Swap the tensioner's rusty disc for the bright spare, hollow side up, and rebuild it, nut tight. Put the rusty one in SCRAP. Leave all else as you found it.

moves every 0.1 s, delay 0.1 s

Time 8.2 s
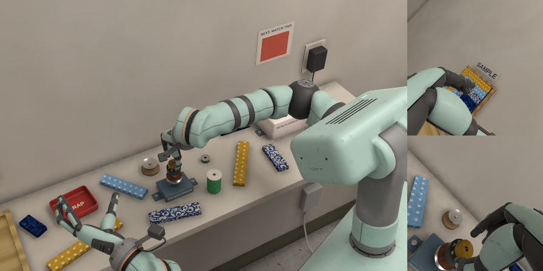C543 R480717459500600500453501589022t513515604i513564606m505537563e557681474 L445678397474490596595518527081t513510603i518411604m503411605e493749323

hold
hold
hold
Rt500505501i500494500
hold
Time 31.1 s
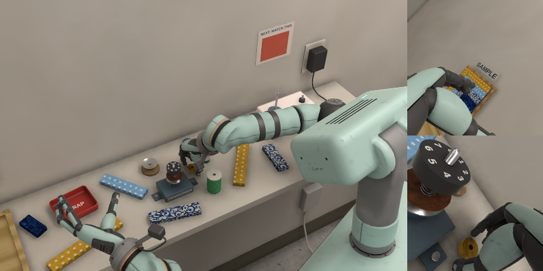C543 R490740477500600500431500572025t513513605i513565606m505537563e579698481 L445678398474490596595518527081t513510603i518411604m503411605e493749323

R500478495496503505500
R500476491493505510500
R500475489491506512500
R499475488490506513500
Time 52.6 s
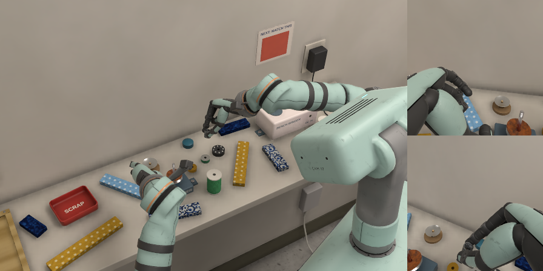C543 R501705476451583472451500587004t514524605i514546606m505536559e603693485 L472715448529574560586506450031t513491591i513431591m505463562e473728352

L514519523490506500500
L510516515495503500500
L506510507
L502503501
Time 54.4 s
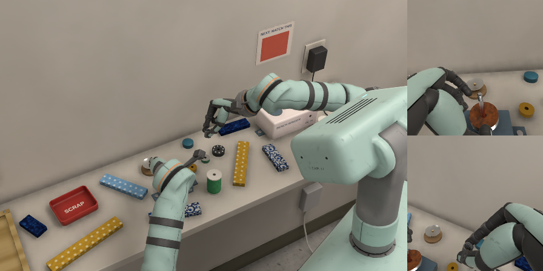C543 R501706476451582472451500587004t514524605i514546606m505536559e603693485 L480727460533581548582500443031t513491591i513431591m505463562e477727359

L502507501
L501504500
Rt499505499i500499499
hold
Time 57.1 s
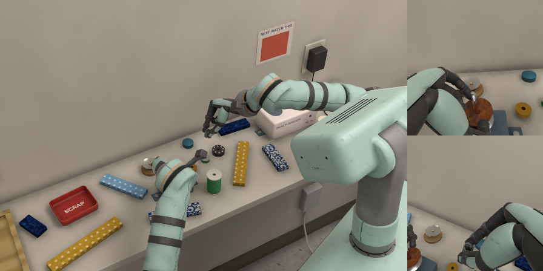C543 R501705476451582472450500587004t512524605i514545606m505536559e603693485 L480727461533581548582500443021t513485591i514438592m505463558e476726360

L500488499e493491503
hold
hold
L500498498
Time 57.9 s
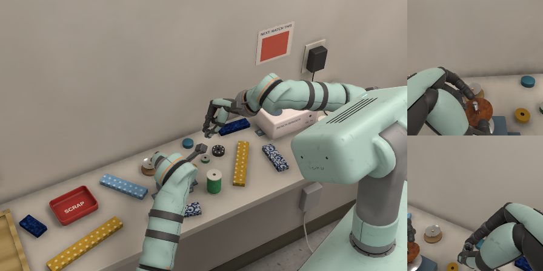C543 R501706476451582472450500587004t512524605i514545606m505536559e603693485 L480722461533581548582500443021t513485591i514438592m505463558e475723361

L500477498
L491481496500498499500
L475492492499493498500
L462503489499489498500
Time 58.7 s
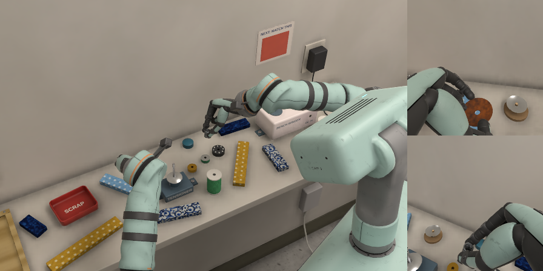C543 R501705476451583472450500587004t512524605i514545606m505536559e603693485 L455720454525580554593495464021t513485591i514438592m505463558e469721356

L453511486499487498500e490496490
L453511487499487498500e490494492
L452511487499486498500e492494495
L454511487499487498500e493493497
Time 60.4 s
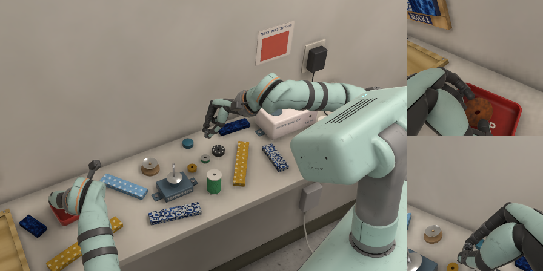C543 R501706476451583472450500587004t513524605i514545606m505536559e603693485 L418738445511580558599488498021t513485591i514438592m505463558e465719352

hold
L501501498
hold
hold
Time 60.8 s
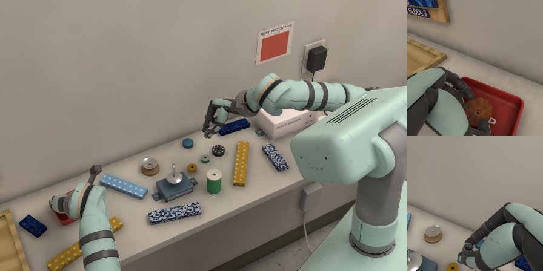C543 R501705476451583472450500587004t513524605i514545606m505536559e603693485 L418740445511580558599488498021t513485591i514438592m505463558e465720351

Lt499499499i501503499
L500497499t499500500i500501500
Lt500501500i500499500
Lt500502500
Lt500503500i499497500
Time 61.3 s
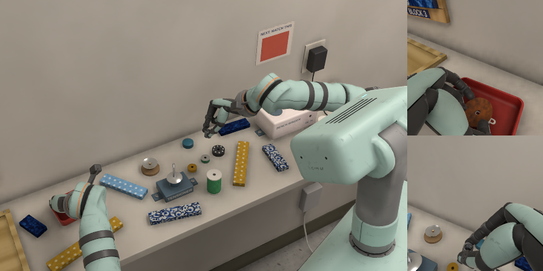C543 R501705476451583472450500587004t513524605i514545606m505536559e603693485 L418740445511580558599488498022t513485591i514438592m505463558e465719351

Lt500503500i499495500m500500502
Lm500500503
Lm500500504
hold
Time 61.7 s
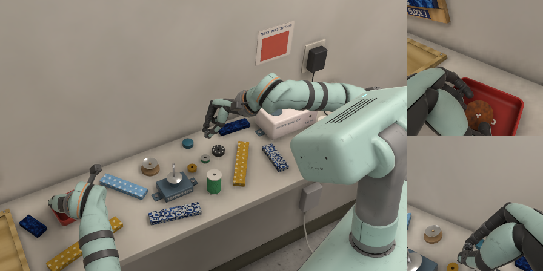C543 R501705476451583472450500587004t513524605i514545606m505536559e603693485 L418740445511580558599488498027t513488591i513433592m505464560e465719351

Lm500500502
hold
hold
L501491499
L502483500500501500500
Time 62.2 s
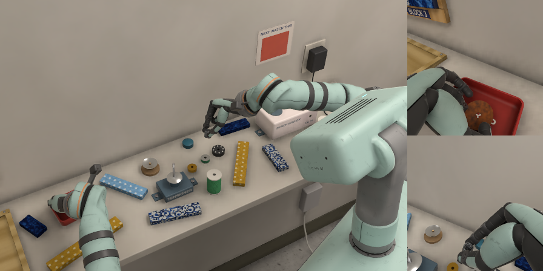C543 R501706476451583472450500587004t513524605i514545606m505536559e603693485 L418738445511580558599488498028t513488591i513433592m505464562e465719351

L510480505500503501500
L520481511501506502500
L531487519502510502500
L539492524502513502500e506499511
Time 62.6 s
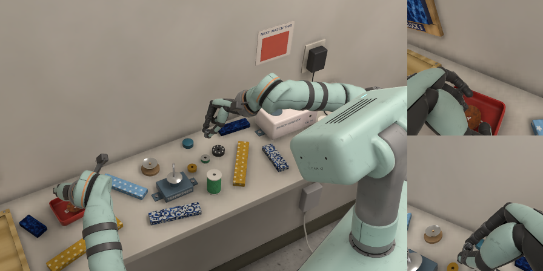C543 R501705476451583472450500587004t513524605i514545606m505536559e603693485 L426732451515580558599490489028t513488591i513433592m505464562e466718354

L542494526502514503500e506499512
Re499497501 L543494526503514503500e508499513
L542495525502513503500e510498514
L541495525502513503500
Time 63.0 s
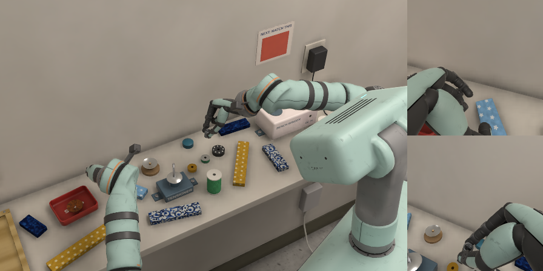C543 R501705476451583472450500587004t513524605i514545606m505536559e603692485 L445730463522579557595495469028t513488591i513433592m505464562e469718360

L539496524502513503500
L534499522502511502500
L524502517502507501500
L513505510e502495507
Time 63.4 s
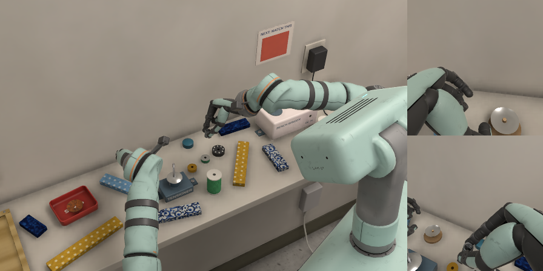C543 R501706476451582472451500587004t513524605i514545606m505536559e603692485 L460730474529579554589500454028t513488591i513433592m505464562e474717366

L505504504501501500500e497495502
hold
hold
hold
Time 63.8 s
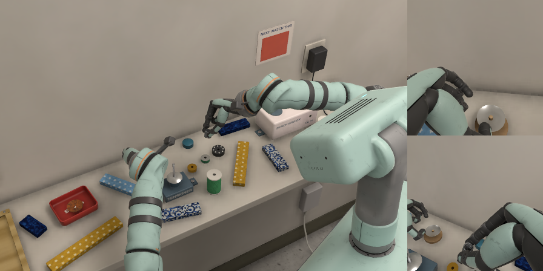C543 R501706476451583472450500587004t513524605i514545606m505536559e603692485 L461732475529579555588500453028t513488591i513433592m505464562e473716367

L504503503t500502500i500498499e500495504
L507509508e500491507
L506512508i500498500
L504511505i500499500
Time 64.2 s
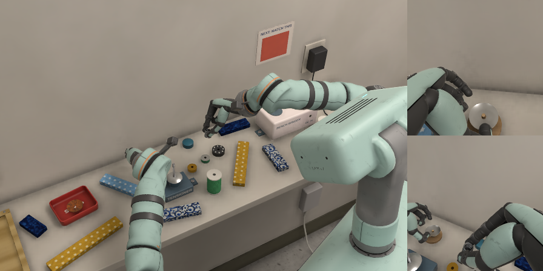C543 R501705476451582472451500587004t513524605i514545606m505536559e603692485 L463735478529579555588500453030t513490591i513431591m505464562e473714369

L502506501
L501501499
hold
hold
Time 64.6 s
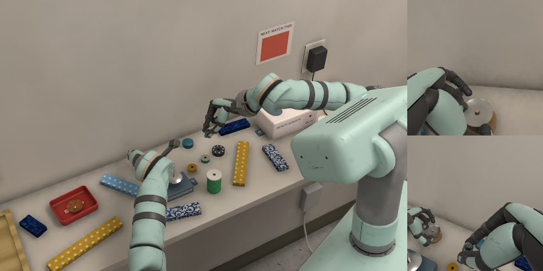C543 R501705476451582472450500587004t513524605i514545606m505536559e603692485 L463737478529579555588500453031t513490591i513431591m505464562e474714369

L501498498t500497500i500503500
Lt501492500i501508501
L501498498t500495500i500501500
Li500502499m500500498
Lt500498500i500503500m500500501
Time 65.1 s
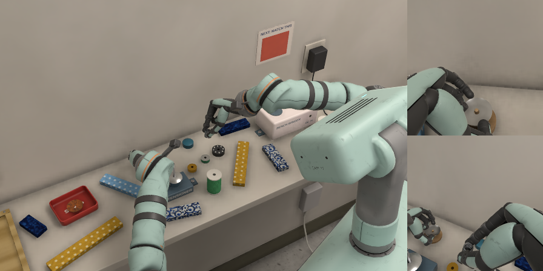C543 R501706476451582472450500587004t513524605i514545606m505536559e603692485 L463737478529579555588500453023t513485591i513434591m505464562e474715369

Lm500500501
Li501505501m500500501
Lt500502500i500501500
Lt500500499i501502499m500500498
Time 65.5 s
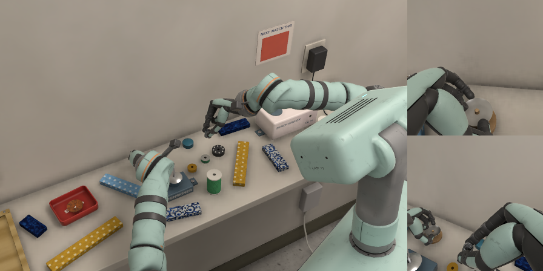C543 R501706476451582472450500587004t513524605i514545606m505536559e603692485 L463737478529579555588500453022t513485591i514438592m505464562e474714369

Li500501499m500500497
L500497498t500498499i500503499
L500496498m500500497
L501495498
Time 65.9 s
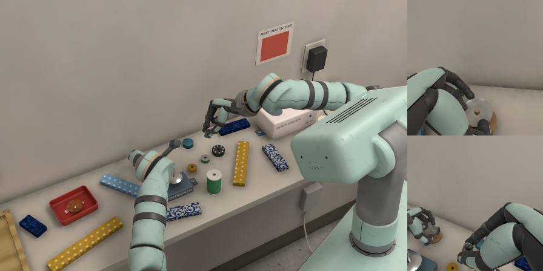C543 R501706476451582472450500587004t513524605i514545606m505536559e603692485 L463737478529579555588500453022t514485591i514438592m505463559e474714369

L501495499m500500498
hold
hold
hold
L500492498
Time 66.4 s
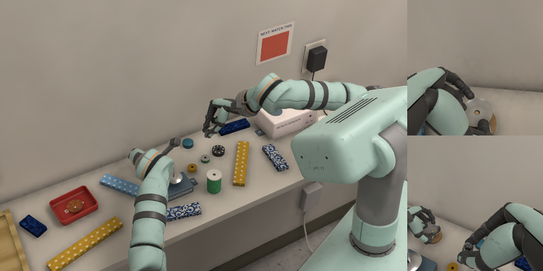C543 R501706476451582472450500587004t513524605i514545606m505536559e603692485 L463736478529579555588500453022t514485591i514438592m505463558e474714369

L500485498
L501478497
L503473496500501500500
L508467490500502500500
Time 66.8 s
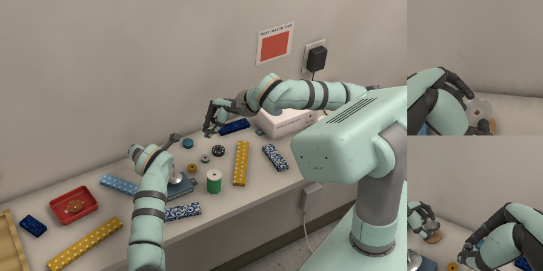C543 R501706476451582472450500587004t513524605i514545606m505536559e603692485 L464728478529579555588500453022t514485591i514438592m505463558e473712370

L514464483500503500500e490494495
L521469475500504500500
L526477470500506500500
L527486469500507500500
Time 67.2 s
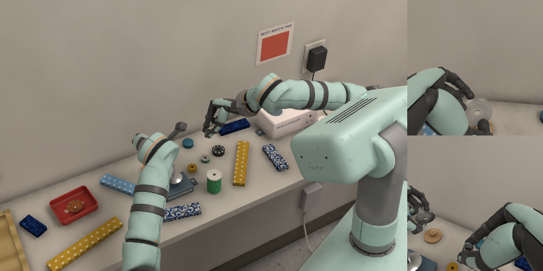C543 R501706476451582472450500587004t513524605i514545606m505536559e603692485 L471716470531579553586500449022t514485591i514438592m505463558e469713365

L525494472500506500500
L517502481
L508508491499502499500
L503507496
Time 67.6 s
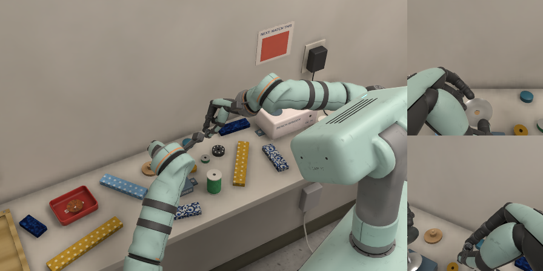C543 R501705476451582472450500587004t513524605i514545606m505536559e603692485 L480716461535579551582500443022t514485591i514438592m505463558e469717360

L501502498
hold
hold
L500499498
L500501499
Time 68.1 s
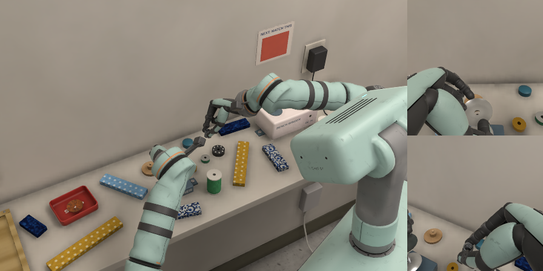C543 R501705476451582472450500587004t513524605i514545606m505536559e603692485 L481717461536579550582500443022t514485591i514438592m505463558e469718360

L500502499
L500502499
L500501498
L501500498
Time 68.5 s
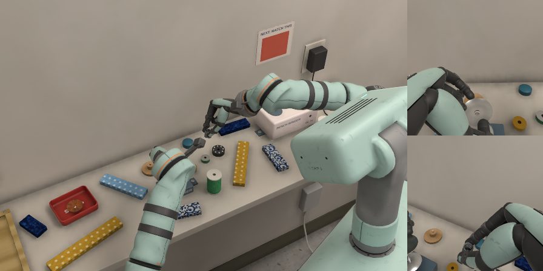C543 R501706476451582472450500587004t513524605i514545606m505536559e603692485 L480718461536579550582500443022t514485591i514438592m505463558e469718360

hold
L500499499
hold
hold
L500501498
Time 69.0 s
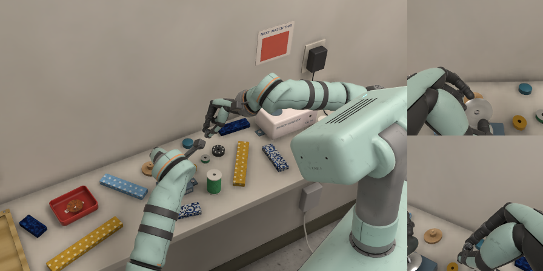C543 R501706476451582472450500587004t513524605i514545606m505536559e603692485 L480719461536579550582500443022t514485591i514438592m505463558e469718360

L500503498
L500503498
L500502498
L500501499
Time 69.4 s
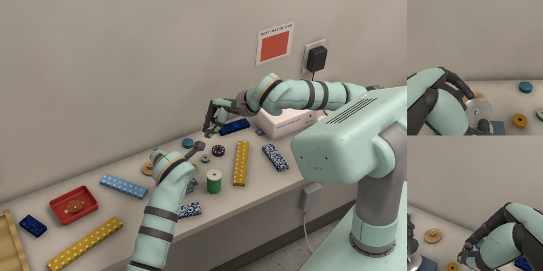C543 R501706476451582472450500587004t513524605i514545606m505536559e603692485 L480721461535579550582500443022t514485591i514438592m505463558e470719359

L500501499
hold
hold
hold
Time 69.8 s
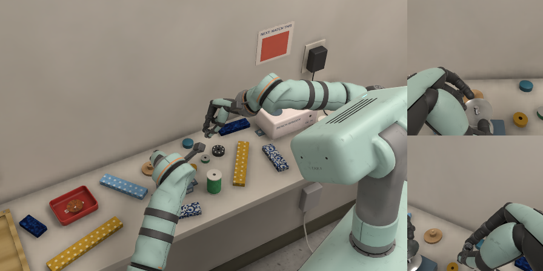C543 R501706476451582472450500587004t513524605i514545606m505536559e603692485 L480721461535579550582500443022t514485591i514438592m505463558e470720359

L501503498
L501508498
L500511498
L500512498
